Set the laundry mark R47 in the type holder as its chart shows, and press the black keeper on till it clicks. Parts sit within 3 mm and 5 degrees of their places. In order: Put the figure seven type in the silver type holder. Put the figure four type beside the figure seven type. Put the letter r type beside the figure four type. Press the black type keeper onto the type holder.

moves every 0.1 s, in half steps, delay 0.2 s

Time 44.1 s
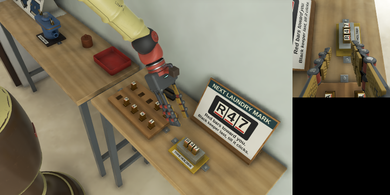C547 R527670387539581456427498431044e428539396

R473498615530492532500
R479500616532492532500
R492504620532492530500
R500510619530492528500
R506524610527492525500
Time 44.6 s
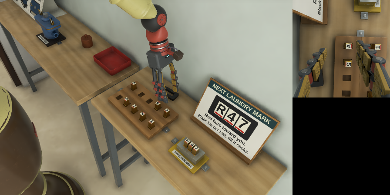C547 R520670416518596479431497427060e429537402

R509538598525494521500
R507552566520496515500
R502554534513496508500
R497534510508498503500
R496510503
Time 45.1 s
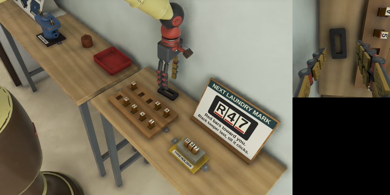C547 R522679438501600498435499424060e438549408

R498496500502500500500
hold
hold
R500524500
R500550500500498500500
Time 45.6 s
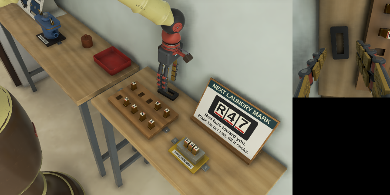C547 R522682439500600500436500423060e440552409

R500562500
R500548500500498498468
R498528500
R496510499
R498498498
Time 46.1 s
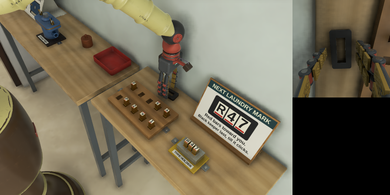C547 R523694440500600500437500423060e443559410

hold
hold
hold
hold
hold
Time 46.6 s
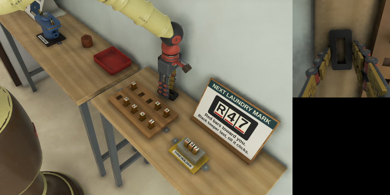C547 R522695440500600500437500423043e444560410

hold
hold
R500500498
hold
hold
hold
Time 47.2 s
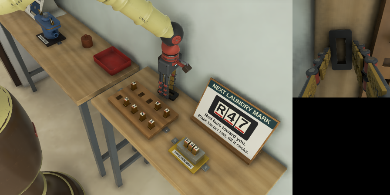C547 R523695440500600500437500423042e444560410

R498476498
R498450498
R497416496
R494404487500502502500
R490414457500504502500
R486438425500506502500
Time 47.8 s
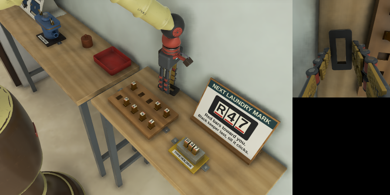C547 R523684439501600500437500423042e441555409

R487468401500506502500
R492484392500506500500
R500494389498506500500
R508494390498506500500
R518492393498508500500
